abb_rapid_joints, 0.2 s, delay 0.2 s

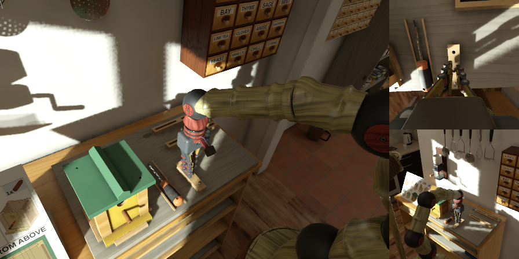R joints 3 -23 53 91 0 59 11, 469 -21 59, 0 0 -100, -24 -97 0, 9. Torso joints 24. Base. Camera 169 435 739, 41 -62 -67, -78 -62 10
MoveAbsJ [2.9,-22.7,53.0,90.6,0.3,59.3,10.6], vmax, fine, tool0;
g_MoveTo 8.5;
Set_torso [24.3];
Set_base [0.0,0.0,0.0];

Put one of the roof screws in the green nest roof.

MoveAbsJ [3.0,-23.0,52.7,90.4,0.2,60.1,10.5], vmax, fine, tool0;
g_MoveTo 8.4;
Set_torso [42.6];
Set_base [0.0,0.1,0.0];
